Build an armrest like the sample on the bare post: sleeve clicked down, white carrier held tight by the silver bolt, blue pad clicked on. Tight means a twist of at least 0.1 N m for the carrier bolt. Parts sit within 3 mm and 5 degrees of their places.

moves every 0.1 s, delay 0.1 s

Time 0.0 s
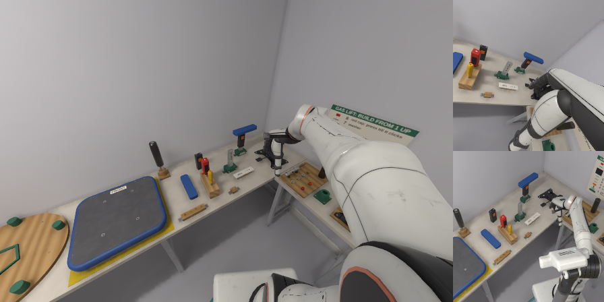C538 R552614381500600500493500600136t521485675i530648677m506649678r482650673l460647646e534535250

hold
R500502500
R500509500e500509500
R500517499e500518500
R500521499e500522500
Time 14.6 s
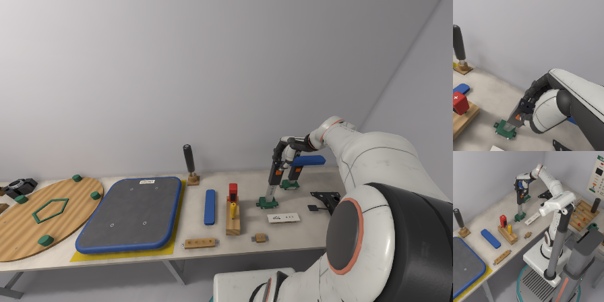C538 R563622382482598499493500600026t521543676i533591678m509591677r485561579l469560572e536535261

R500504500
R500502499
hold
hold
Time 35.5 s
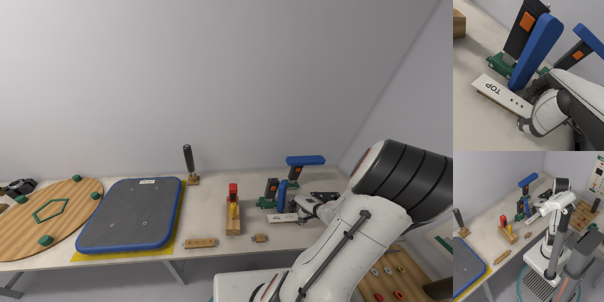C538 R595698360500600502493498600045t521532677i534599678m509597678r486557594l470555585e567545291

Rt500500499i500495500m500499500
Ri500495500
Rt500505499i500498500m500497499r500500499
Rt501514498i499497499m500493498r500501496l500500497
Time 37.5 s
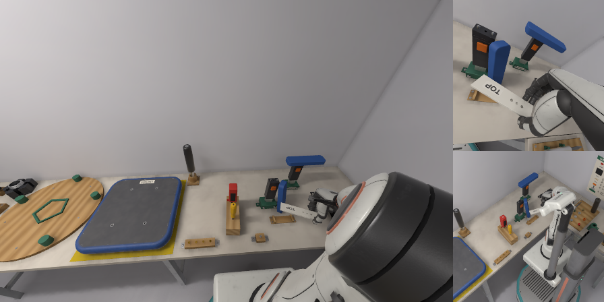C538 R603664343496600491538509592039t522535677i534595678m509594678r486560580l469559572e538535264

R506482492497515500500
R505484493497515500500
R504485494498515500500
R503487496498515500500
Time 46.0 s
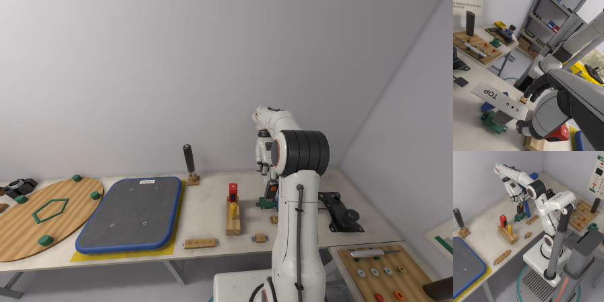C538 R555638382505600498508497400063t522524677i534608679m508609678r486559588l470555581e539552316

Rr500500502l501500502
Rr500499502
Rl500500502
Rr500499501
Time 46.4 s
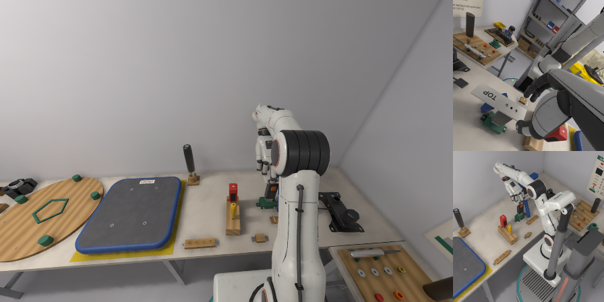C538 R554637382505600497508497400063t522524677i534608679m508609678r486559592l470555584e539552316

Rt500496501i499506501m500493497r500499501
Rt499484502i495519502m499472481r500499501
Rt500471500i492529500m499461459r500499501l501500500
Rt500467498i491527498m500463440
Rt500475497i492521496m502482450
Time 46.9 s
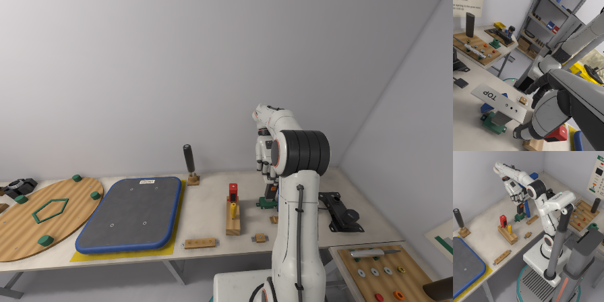C538 R554637382505600497508497400079t521503678i528633680m507573647r486558593l470555585e539552316

Rm501493475
Rt500496499m501498491
Rm500500495
hold
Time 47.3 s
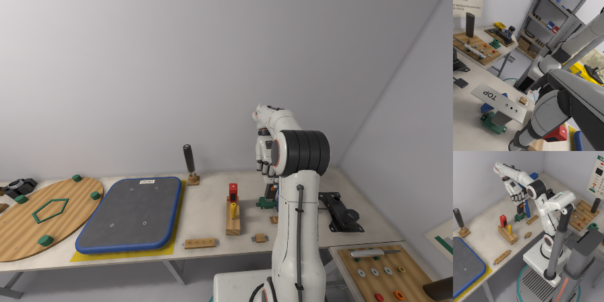C538 R554637382505600497508497400099t521484675i522648676m509561609r486557594l470555585e539552316

hold
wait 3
R498499497t500502501i500492502
R496500495t500508502i500487502
R494500492t500512501i500484501
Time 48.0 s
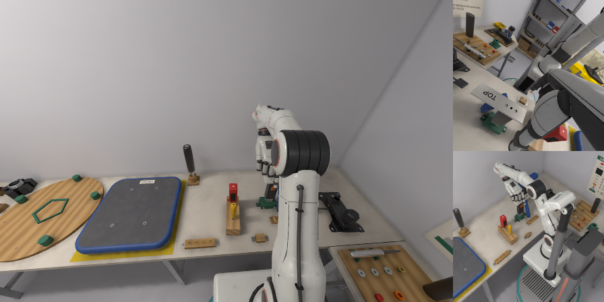C538 R554637381505600497508497400099t521484675i522646677m509562605r486557594l470555585e539552315

R491501490501499500500t500514501i500489500
R488502486501499501500i500490499
R487503484501499501500i500488500
R488504483501499501500t500503498i500488500
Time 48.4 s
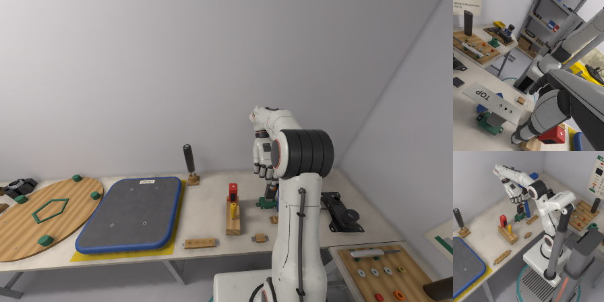C538 R551638378505600498509498400076t521499679i522630678m509562605r486557594l470555585e538549311

R488505483500499501500t500508500i500487497
R489507483500499501500t500511500i500488491
R491509483t500511500i501488483
R492509483500500501500t500510500i502489482
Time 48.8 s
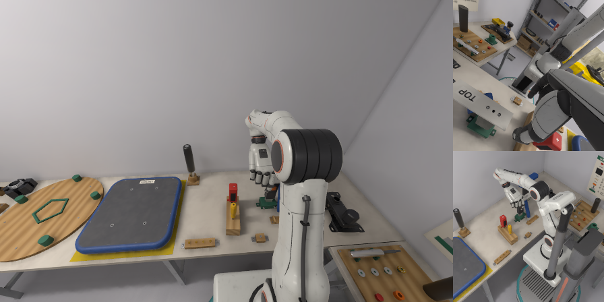C538 R545640371504600499510499401061t521506677i522613676m509562605r486557594l470555585e536546306

R493510483t500509499i502490488
R495511483500500501500t500509494i501490495
R496513483t500511486i501490499
R497513483t502512479i501495500
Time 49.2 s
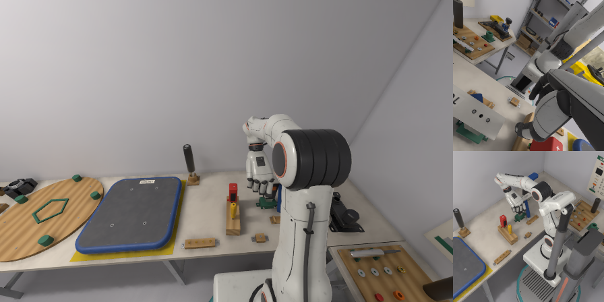C538 R542646364503600500511500401038t522520676i524597657m509562605r486557594l470555585e535543301

R497513483499501501500t502512484i501495500
R498513484t502510491i501495500
R498514484t501509498i500496500
R498513484500500501500
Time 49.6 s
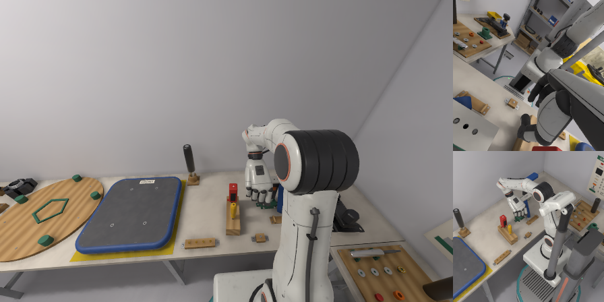C538 R540652357503600499510499400019t524535655i525589657m509562605r486557594l470555585e535542298

R498513484t500504500
R498514484500501501500t500502500
R499514485t500502500
R499514485t500504500
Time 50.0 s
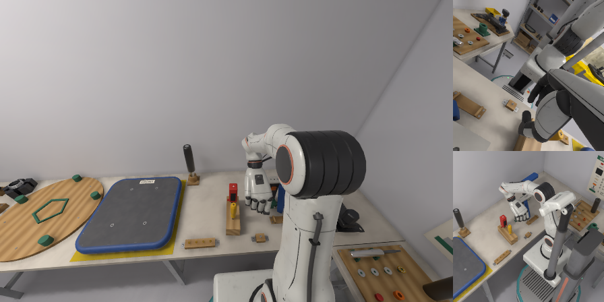C538 R539658351502600500510499400012t524542655i525588657m509562605r486557594l470555585e535541296

R499515485t500502499i500497499l500500499
R499515485500501501500t501506497i501492497m500500497r500500497l500501497
R499515486t500501499i500498499m500500501r500499500l500500499
R499515486t500501501i500502501m500500501r500500501l501500501
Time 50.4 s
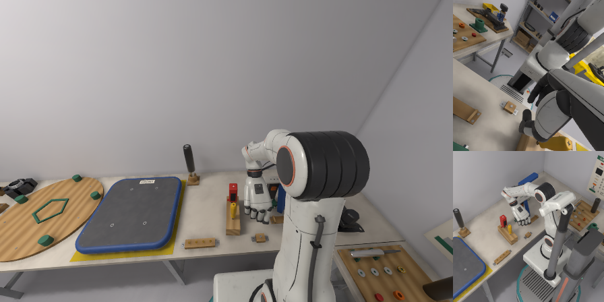C538 R539665345502600500509499400008t524545655i525587656m509562605r486557593l470555585e535541295

R499516486r500500502
R499516487
R499516487500501501500
R500516488
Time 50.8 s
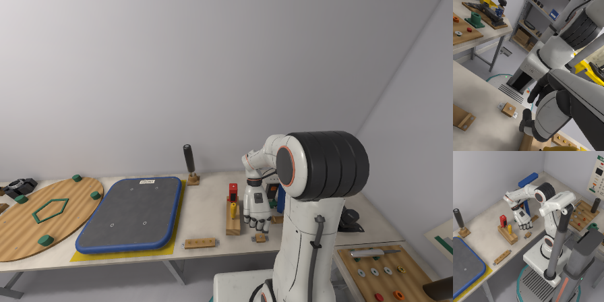C538 R538672339501600500508499400007t524546655i525587657m509562605r486557594l470555585e535541295

R500517489
R500517491
R499516492
R500516495501501500500
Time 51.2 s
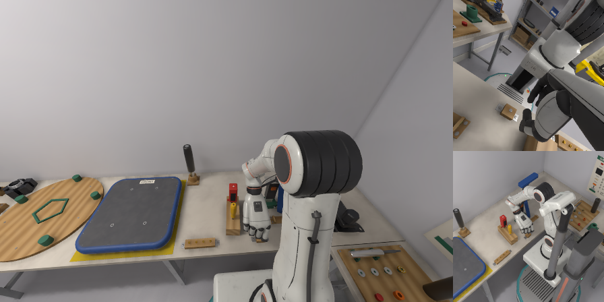C538 R537681334500600499507499400007t524547655i525587657m509562605r486557594l470555585e535542297

R500515496
R501513498
R501511499
R500508500
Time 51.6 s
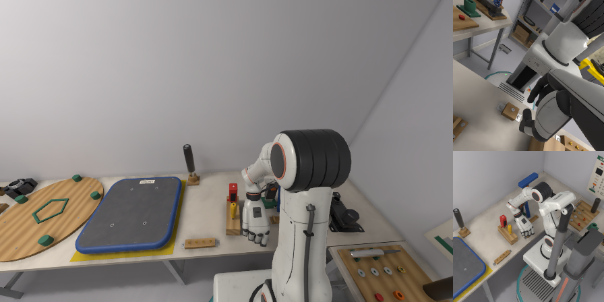C538 R537688332501600500506500400007t524547655i525587657m509562605r486557594l470555585e534543301

R500504500
hold
R501500499
hold
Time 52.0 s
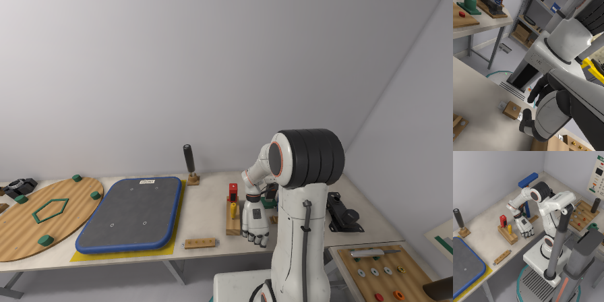C538 R537690332501600500506500400007t524547655i525587657m509562605r486557594l470555585e534544303

hold
R503502500
R505506501
R508509501
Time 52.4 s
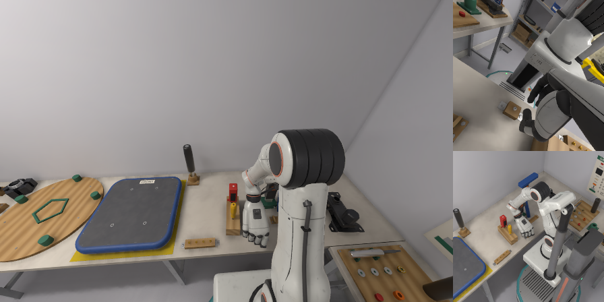C538 R538691332501600500506500400007t524547655i525587657m509562605r486557594l470555585e534544304

R509510501500500501500
R509511501
R507512500
R504511500
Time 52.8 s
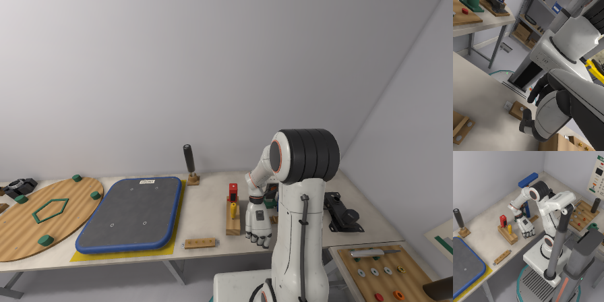C538 R541695333499600500506500400007t524547655i525587657m509562605r486557594l470555585e536547308

R502509500
R501505499
R500503499
R500501499
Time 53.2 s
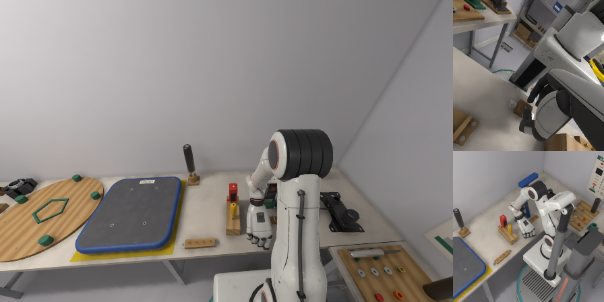C538 R542699333500600500506500400007t524547655i525587657m509562605r486557594l470555585e536549311

hold
hold
Rt500506500i500495500
hold
R501499499i500495500
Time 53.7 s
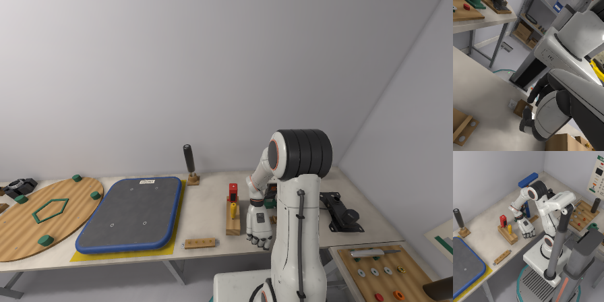C538 R542700333500600500506500400003t524549655i525585657m509562605r486557594l470555585e536549311

Rt500503500i501494500
Rt500502500
Rt500503500i501494500
Rt500499499i500499499
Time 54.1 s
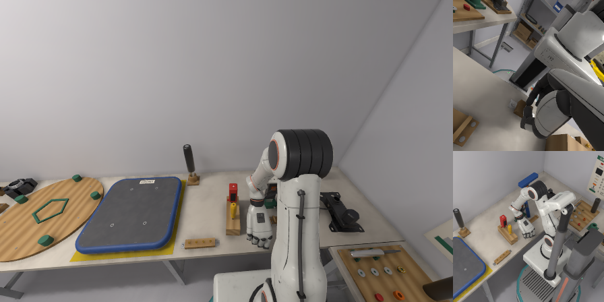C538 R542700333500600500506500400000t524553655i526579657m509562605r486557594l470555585e536549311

Rt500501498i500497498m500500499r500500499l500500499
Rt500503498m500499495r500500496l500500496
Ri500497499l501500496
Rm500500495r500500496l501501496
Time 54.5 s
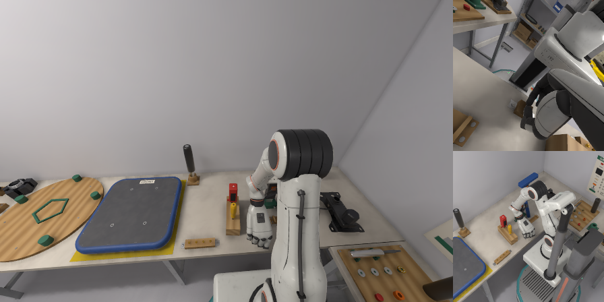C538 R542700333500600500506500400000t524553654i526578657m509561602r486557591l470555582e536549311

Rm500500495r500500496l501501496
Ri501497498r500500496
Rm500500496r500501496l500501497
hold
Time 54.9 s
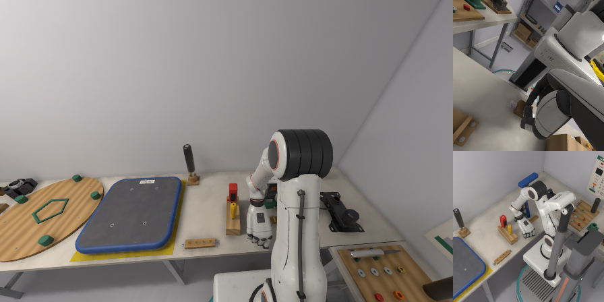C538 R542700333500600500506500400000t524553655i526578657m509561597r486557586l470556578e536549311

Rm500501497r500501497l500501498
hold
R501501500m500501498r499502498
hold
hold
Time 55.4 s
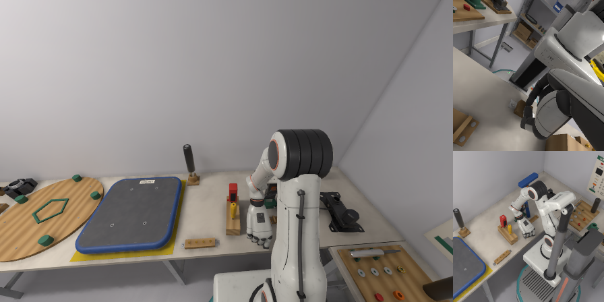C538 R543700333500600500506500400000t524553655i527578656m509562593r486558583l469558576e536549311

hold
R500498500
R500495500
R500492500
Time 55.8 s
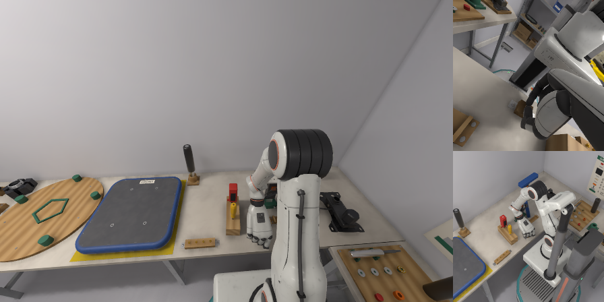C538 R543700333500600500506500400000t524553655i527578656m509563593r486559583l469558576e536549311

R500490500
R499485500
R500478502
R502468508
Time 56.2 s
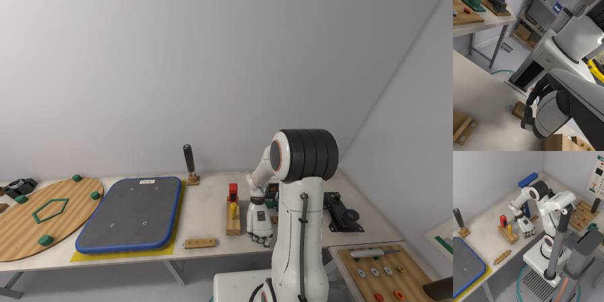C538 R542695333500600500506500400000t524553654i527578656m509563593r486559583l469558576e536547307

R504458515
R507449522499500500500
R510444528
R512444533
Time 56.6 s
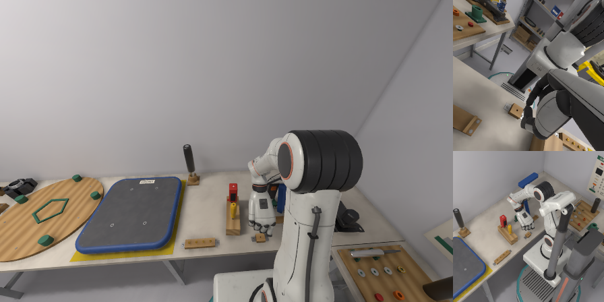C538 R544677339499600500507500400000t524554654i527578656m509563593r486559583l469558576e537542298

R514444535
R515445538500500499500
R514448540
R514457542
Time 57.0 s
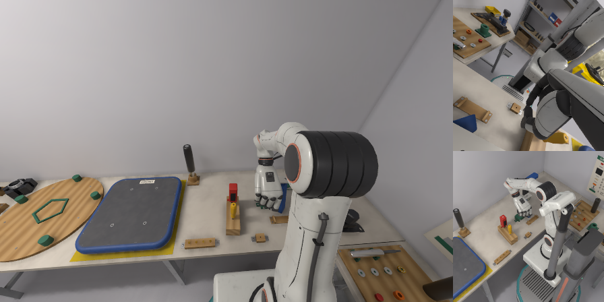C538 R549652354499600500507500400000t524554654i527578656m509563593r486559583l469558576e539541296

R514467544
R512482541
R509495535
R506502525
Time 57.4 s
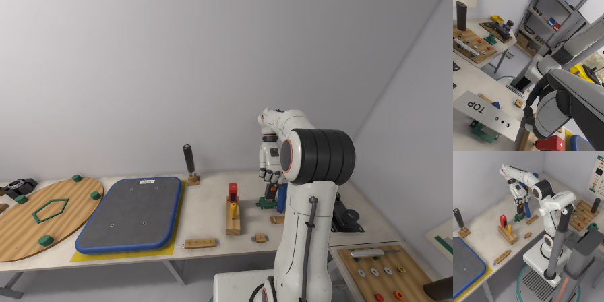C538 R555638372499600500506500400000t524554654i527578656m509563593r486559583l469558576e540546307

R504503517
R503502509
hold
hold
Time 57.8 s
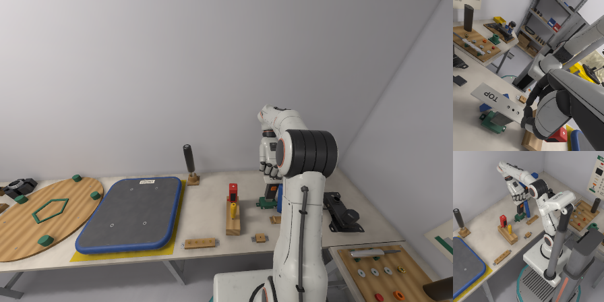C538 R557639380499600499506499400000t524554654i527578656m509563593r486559583l469558576e541551314

hold
R503501499
R506503500
R509506500
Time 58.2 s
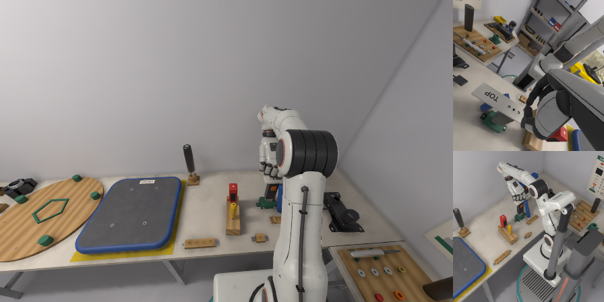C538 R557639381500600500507500400000t524554654i527578656m509563593r486559583l469558576e541551314

R510507500
R509508500t502503499i500497499l501500499
R506508500
R503506499
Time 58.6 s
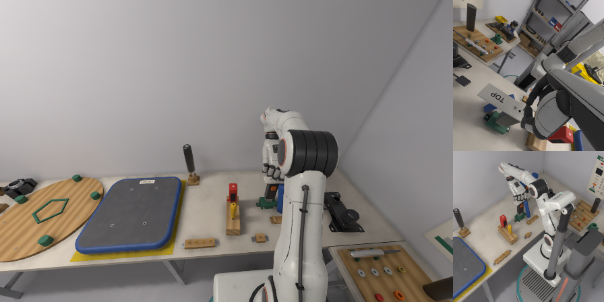C538 R561642381499600500507500400000t524554654i526578657m509563593r486559583l469558575e543552315

R501504499
hold
hold
hold
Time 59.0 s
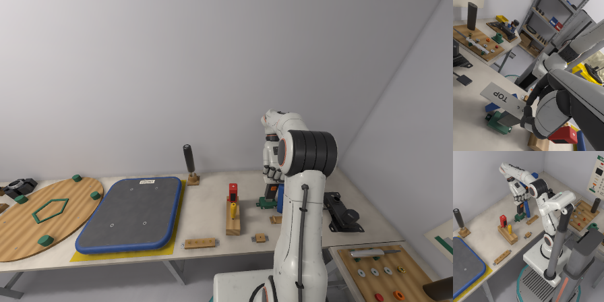C538 R562645381500600500507500400000t526555654i526578657m509563593r485560583l469558575e543553316

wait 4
R500499498
R500500497
R500501497t499502499i501496498
hold
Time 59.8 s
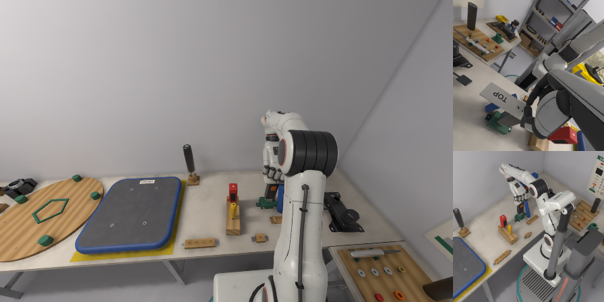C538 R562645381500600500507500400000t526555654i526578657m509563593r485560583l469558575e543552315

R500501499
R500501500
R500501500
hold
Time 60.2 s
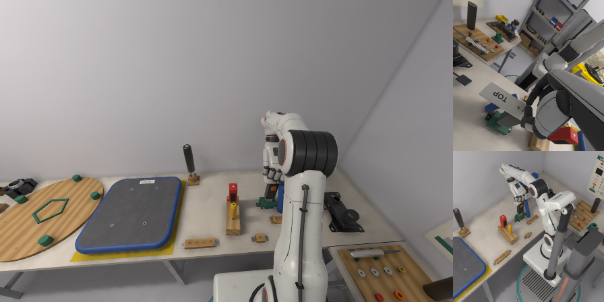C538 R562645381500600500507500400000t525555654i526578657m509563593r485560583l469558575e543552316

R500501500
R500502501
R500502502
R500499499
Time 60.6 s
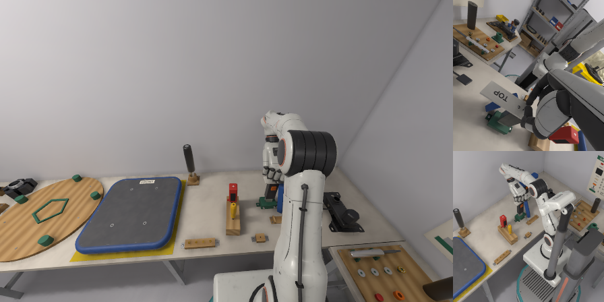C538 R562646381500600500506500400000t525555653i526578657m509563593r485560583l469558575e543553316

hold
hold
hold
hold
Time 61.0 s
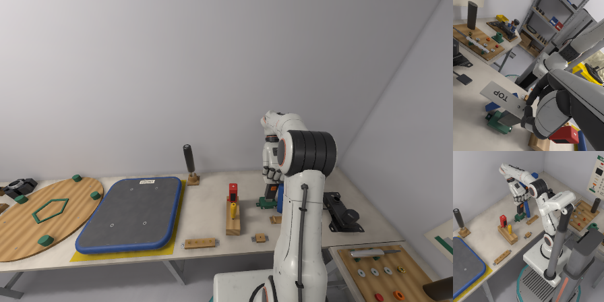C538 R561646381500600500507500400000t525555654i526578657m509563592r485560583l469558575e543553316

hold
R501500498
R501501499t500500501m500500501l500500501
R500502500m500500502r500500502
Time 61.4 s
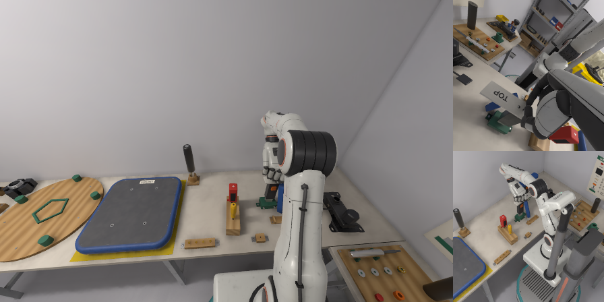C538 R562646381500600500507500400000t525555653i526577657m509563592r485560583l469558575e543553316

R500503502m500500503l501500502
R500503502r500499502
R500502501
R500499499
